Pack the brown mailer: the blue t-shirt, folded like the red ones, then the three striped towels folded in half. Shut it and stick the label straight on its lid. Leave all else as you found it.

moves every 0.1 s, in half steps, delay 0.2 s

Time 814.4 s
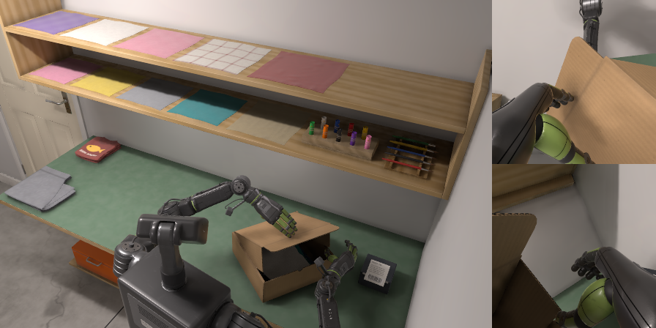C535 R592794533494528596592464517070t515504624i521590626m504590625r488590622l473592608e567792406 L536771539555582516448518583096t515511623i521397625m504395625r487395622l472398604e432766546

R505456441487510495500t500496500i500504500m500504500r500504500l499504498 L494508510492490498500t500484503i500508502m500506500
R499446449483510493500t500494500i500506500m500506500r500506500l499506497 L494510510492490498500t500495500i500501500r500505500l500503502
R491426463478504490500e531424476 L494512510489490499500r500504500
R484410475474500490500t501494500i500505500m500506500r500506500l499506497e533416486 L493512512489488499500i500503498m500505500r500505500l500503501
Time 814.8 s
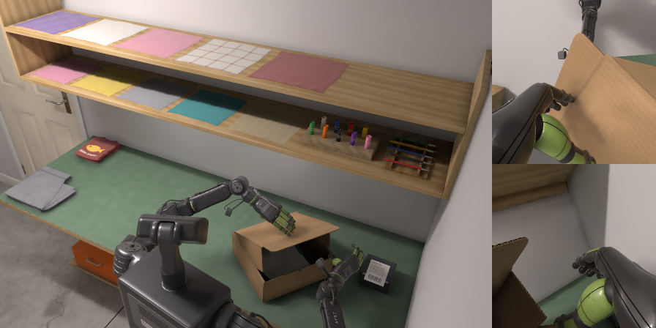C535 R595787522501536593592463513084t514497624i521597626m504596626r488597622l473594607e572781396 L535773541555582515443523579084t515500626i521403627m504399625r487401622l472401605e430768546

R480400482471500491500l499506497e528422499 L492512514489488499500t500500499i500501499m500505500r500504500l500502501
R478398486469498490500t501495499i500504499m500505500r500505500l499506497 L491512511489490499500t500497500i500507499m500505500r500505500l500503501
R478406490469498490500i500503499l499506497 L492512510489490499500t500496500m500505500r500504500
R480424496472496489500m500503499r500503500l499505497 L494510510490488497500t500496500m500505500r500505500l500504501
